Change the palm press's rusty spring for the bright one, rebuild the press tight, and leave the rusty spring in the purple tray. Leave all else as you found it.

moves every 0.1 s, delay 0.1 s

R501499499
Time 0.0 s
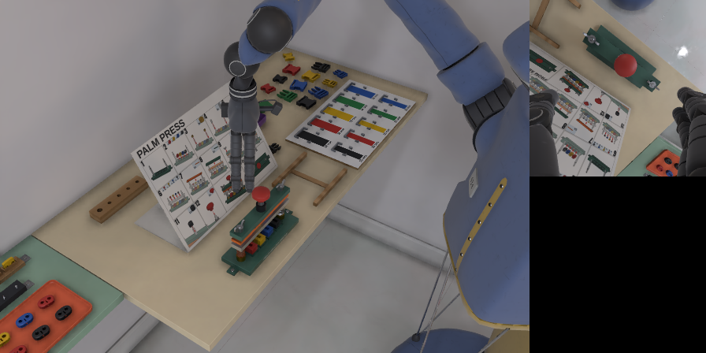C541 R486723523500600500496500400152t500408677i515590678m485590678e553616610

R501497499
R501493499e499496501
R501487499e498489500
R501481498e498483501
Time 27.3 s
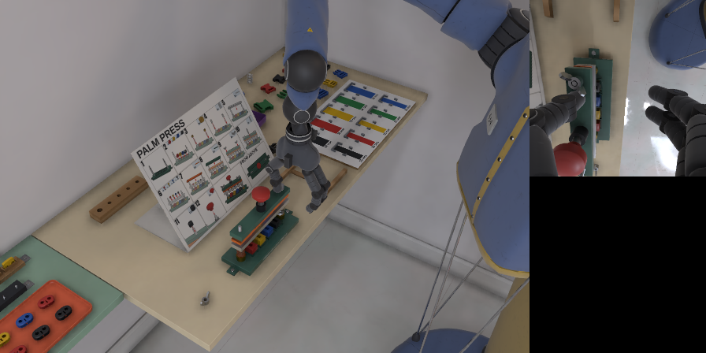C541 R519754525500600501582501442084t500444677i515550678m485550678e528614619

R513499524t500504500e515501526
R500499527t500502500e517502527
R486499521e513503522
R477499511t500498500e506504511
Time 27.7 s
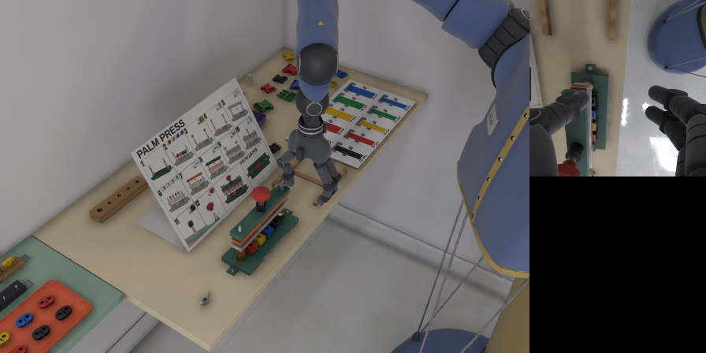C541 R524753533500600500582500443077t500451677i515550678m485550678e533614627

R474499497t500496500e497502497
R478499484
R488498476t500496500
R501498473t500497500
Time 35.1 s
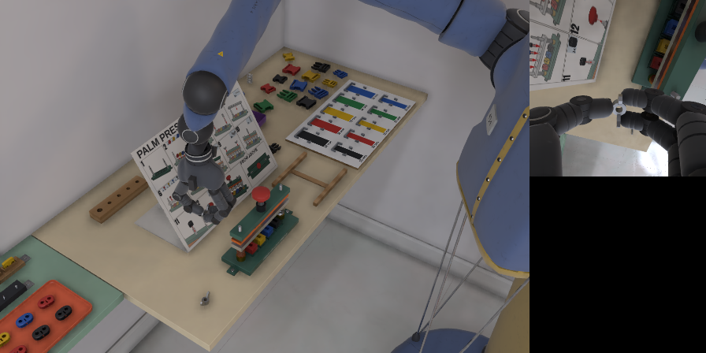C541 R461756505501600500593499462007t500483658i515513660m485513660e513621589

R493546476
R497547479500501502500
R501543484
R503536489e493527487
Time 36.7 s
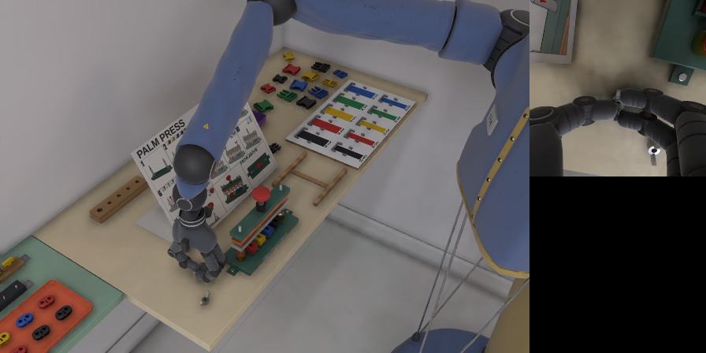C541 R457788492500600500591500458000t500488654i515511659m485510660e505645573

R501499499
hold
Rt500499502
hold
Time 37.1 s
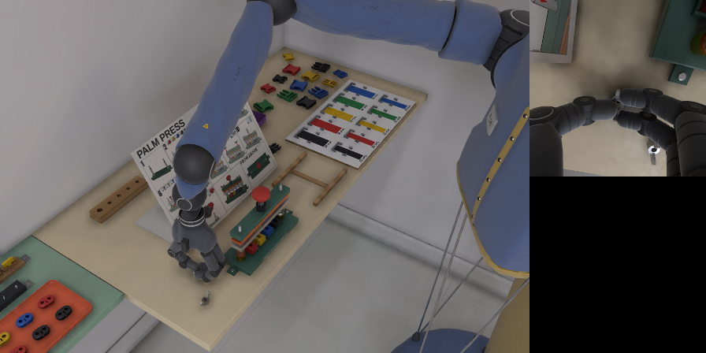C541 R457788491500600500591500458000t500488655i515511659m485510660e505644572

R501499499
hold
R501499499
Ri500498500
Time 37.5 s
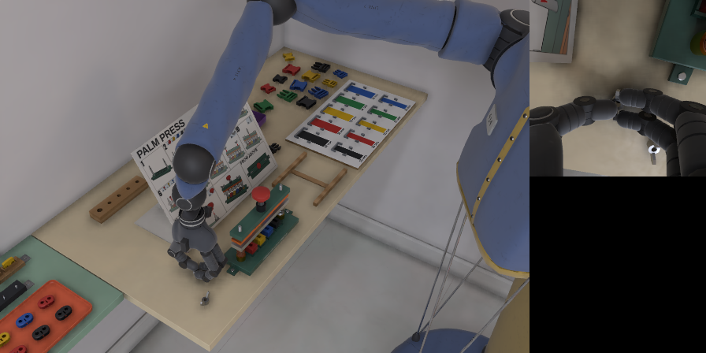C541 R457788491500600500591500458000t500488655i515511659m485510660e505644572

hold
Rt500500501i500499500
Rt500500499i500500499m500499500
Rt500499500i500502500m500502500
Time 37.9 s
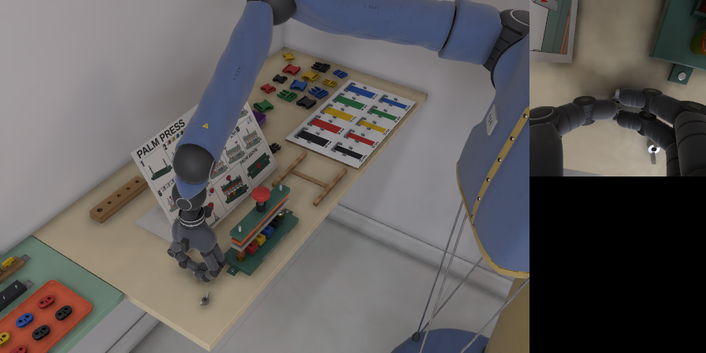C541 R457788491500600500591500458000t500488656i515510660m485510660e505644572

Rt500497500i500503500m500503500
Rt500495501i500505500m500505500
Rt500491501i500508500m500510500
Rt500484504i500512500m500513500
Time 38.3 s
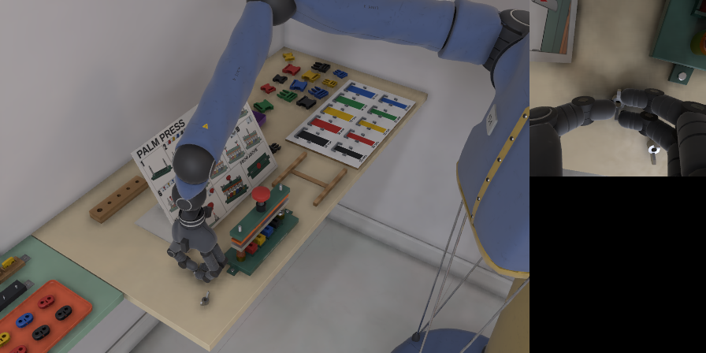C541 R457788491500600500591500458005t500485655i515513660m485512660e505644572

Rt500483505
Rt500488503
Rt500499500
Rt500504499
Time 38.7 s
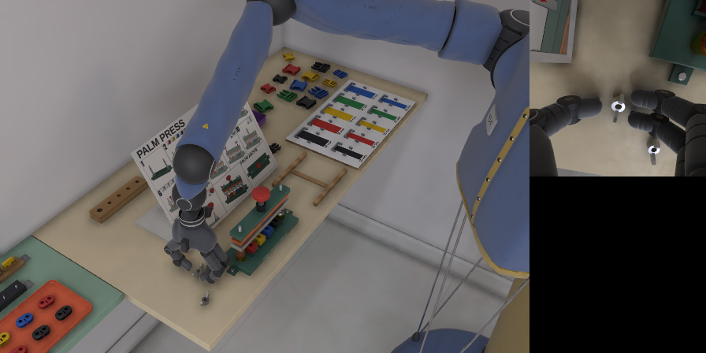C541 R457788491500600500591500458034t500468660i515524660m485524660e505644572

Rt500505499
Rt500503500
hold
hold
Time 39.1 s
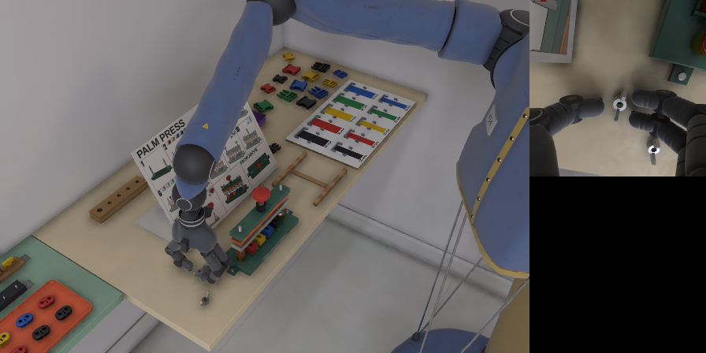C541 R457788491500600500591500458030t500473659i515525660m485525660e505644572

hold
R502493500t500492500i500508500m500508500
R503486501t500488505i500515509m500515509
R505472501500501500500t500488508
R508460501500502500500
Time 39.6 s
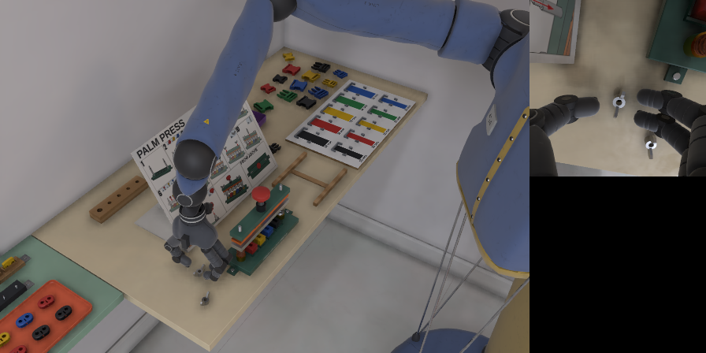C541 R457784492500600500591500458049t500464662i515535665m485535665e505643574

R513452503500504500500e508471513
R517451505500506499500t500498502i500501501m500501501e510469516
R520451508500506499500
R523453511501506499500t500500499
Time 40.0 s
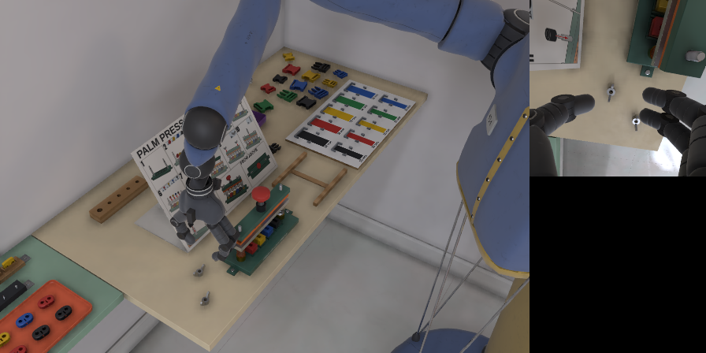C541 R463764494499600499588500452059t500459668i515541669m485540669e509630580

R526457516501506499500
R529462521500506499500t500499500
R532468525500504499500t500499501e517481534
R534473529501503499500e519481535
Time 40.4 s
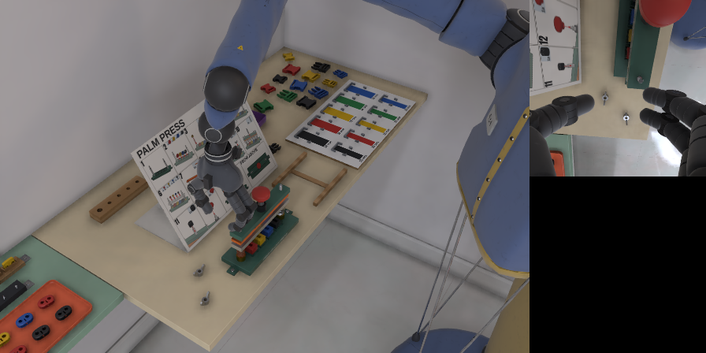C541 R474747502499600499583500444060t500458667i515541669m485541669e515619593

R536478532e520486537
R536483533e521489540
R536489532
R534494530
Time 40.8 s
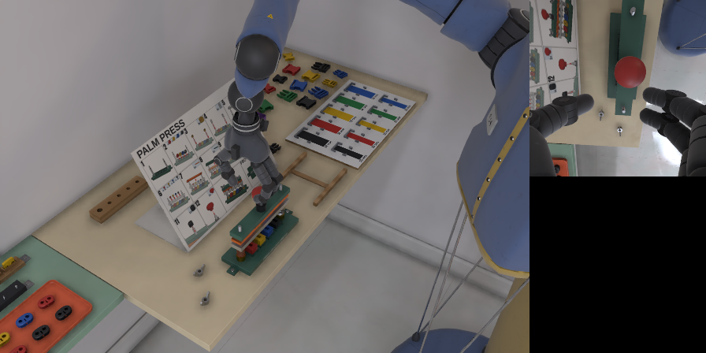C541 R489738516499600500582501443060t500458668i515541669m485541669e525611609

R528498524
R520501517
R511502508
R504500501500500499500
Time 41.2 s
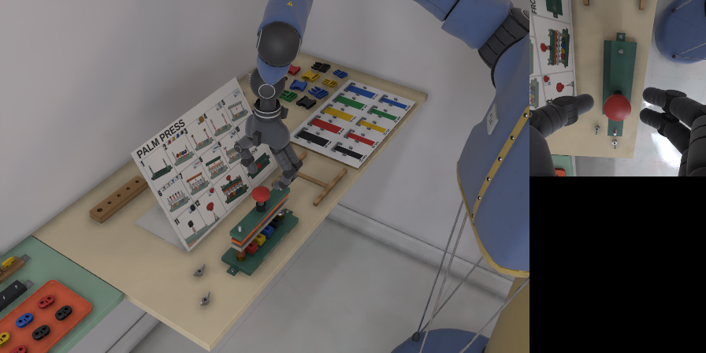C541 R500738526499600500582500443060t500458668i515541669m485541669e531611621

hold
hold
hold
Rt500493504i500507504m500507504
Rt500477511i500522510m500522510
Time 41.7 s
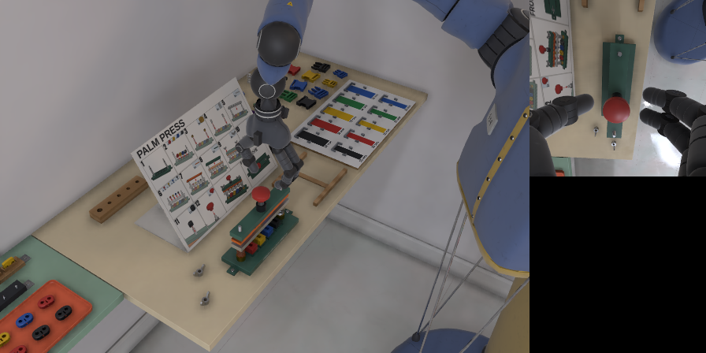C541 R500738526500600500582500443060t500458668i515541669m485541669e532611622

Rt500464510i500535510m500535510
R501499499t500464505i500535505m500535505
Rt500473499i500528500m500528500
Rt500485497i500515498m500515498
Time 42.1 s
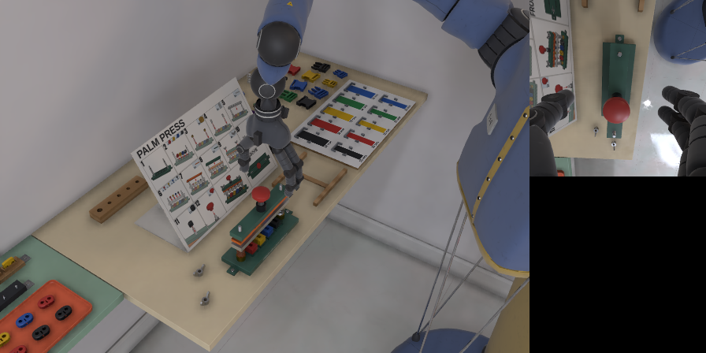C541 R500738526500600500582500443130t500423679i515575680m485575680e532611622

Rt500492498
hold
R500499498t500505500i500497500m500497500
R497501494t500513500i500488500m500488500
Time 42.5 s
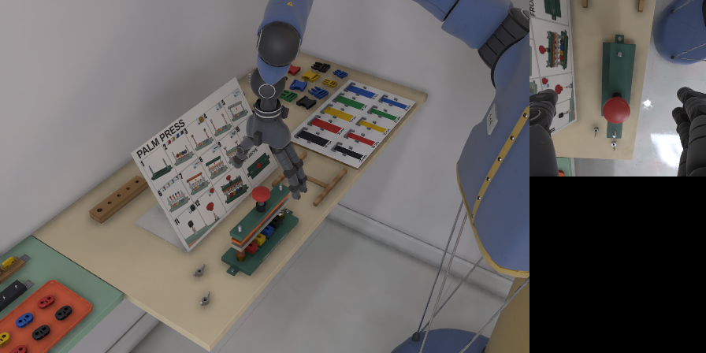C541 R500738526500600500582500443152t500407676i515590678m485590678e532611622

R494504489t500512500
R493506486t500510499i500490499m500490499e491503486
R493508487t500508500i500490500m500490500
R495510490t500507500i500489500m500489500
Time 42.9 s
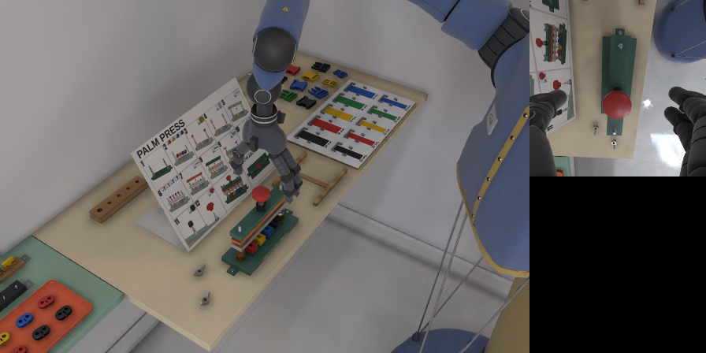C541 R497740522500600500582500443134t500421677i515577678m485577678e529612618

R498513494t500506500i500488500m500488500
R500515497t500506500i500489500m500489500
R500515498t500507500i500489500m500489500
R500515498t500508500i500488500m500488500
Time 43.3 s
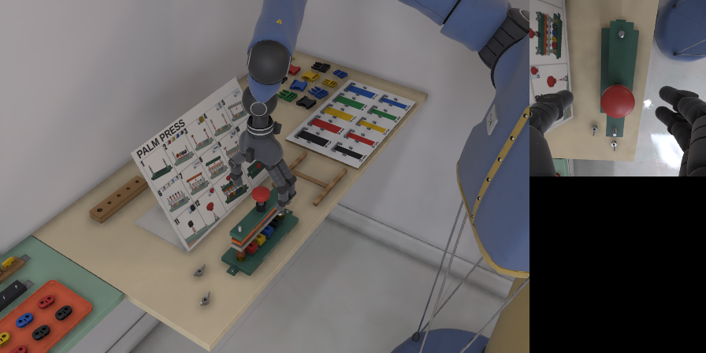C541 R496746519500600500582500443111t500429677i515563678m485563678e525616614

R501516498t500508500i500488500m500488500
R501516499t500509500i500488500m500488500
R501515499t500509500i500488500m500488500e496509498
R501515499t500509500i500495500m500495500
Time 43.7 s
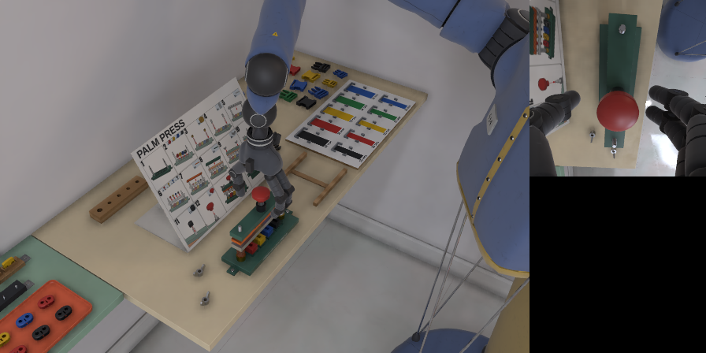C541 R495753519500600500582500443088t500439677i515549678m485549678e523621614

R502514499t500509500i500495500m500495500
R502511500t500511500
R501507500t500501500i500499500m500499500
R501503499t500502499i500496499m500496499
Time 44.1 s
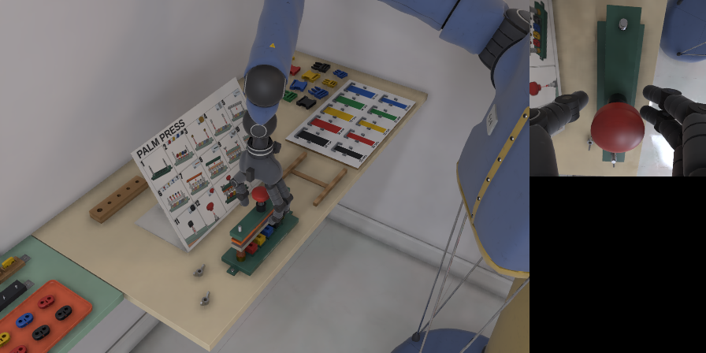C541 R495760519500600500582500443069t500451677i515542678m485542678e521624613

Rt500503500i500499500m500499500
Rt500505500
Rt500505500
Ri500497500m500497500
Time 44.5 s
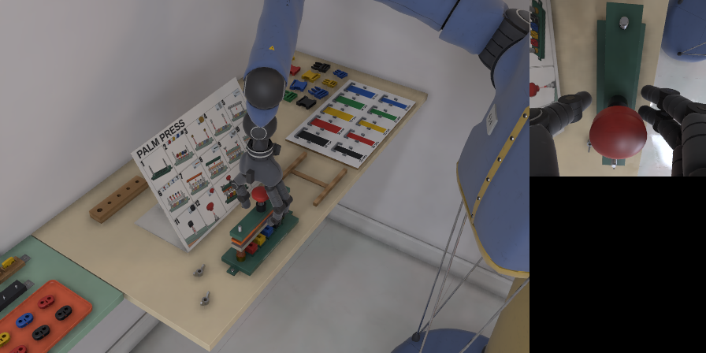C541 R495761519500600500582500443064t500454677i515541678m485540678e521625613

Rt500503500
Rt500505500i500495500m500495500
Rt500505500i500495500m500495500
Rt500505500i500495500m500495500
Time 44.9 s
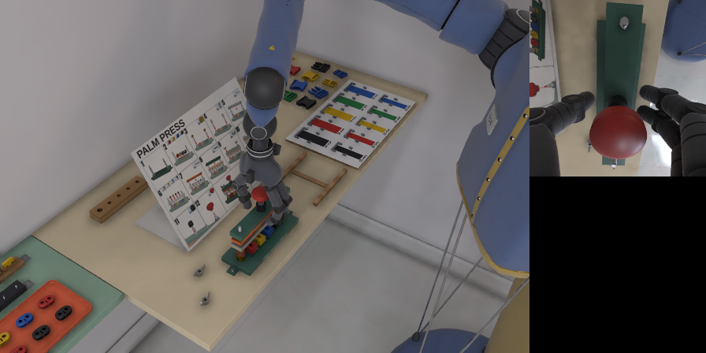C541 R495761519500600500582500443057t500459676i515538678m485538678e521625613

Rt500505500i500495500m500495500
Rt500505500i500495500m500495500
Rt500505500i500495500m500495500
Rt500505500i500495500m500495500
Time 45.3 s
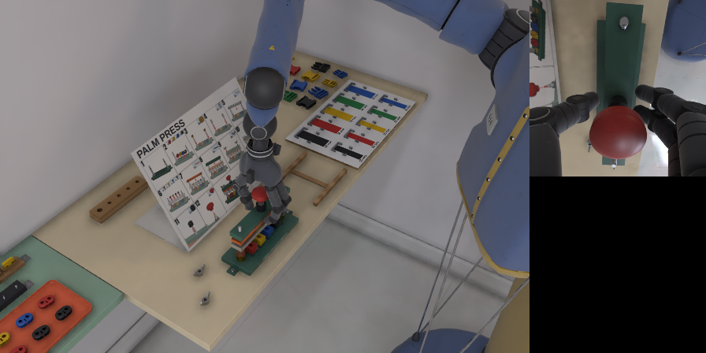C541 R495761519500600500582500443044t500465677i515532678m485532678e521625613

Rt500505500i500495500m500495500
Rt500505500i500495500m500495500
Rt500505500i500499500m500499500
Rt500504499i500496499m500496499
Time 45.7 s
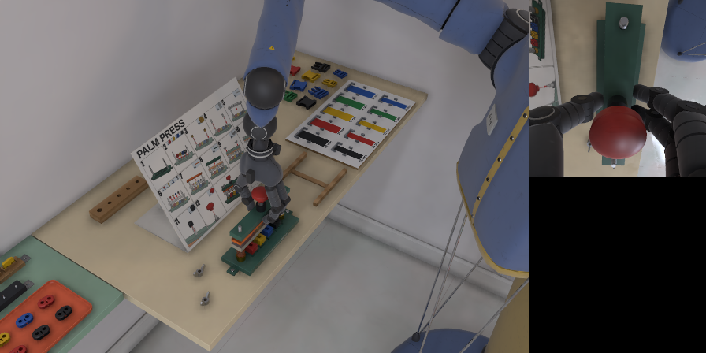C541 R495761519500600500582500443034t500470677i515527678m485527678e521625613

Rt500514495i500489496m500489496
Rt500523491i500481493m500481493
Rt500526489i500479492m500478492
Ri500479493
hold
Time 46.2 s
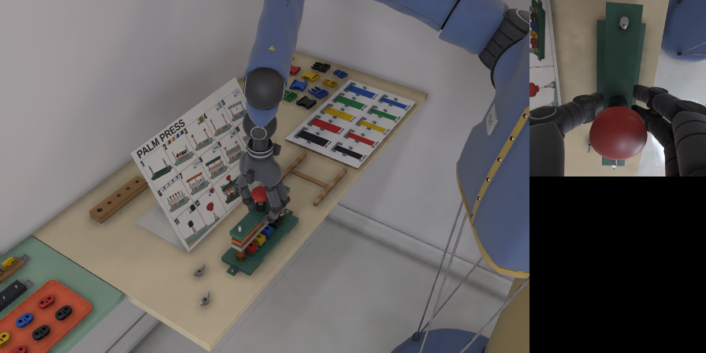C541 R495761519500600500582500443030t500473676i515526678m485525678e521625613

Ri500479493
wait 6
R501494499
R501489499
R501486499
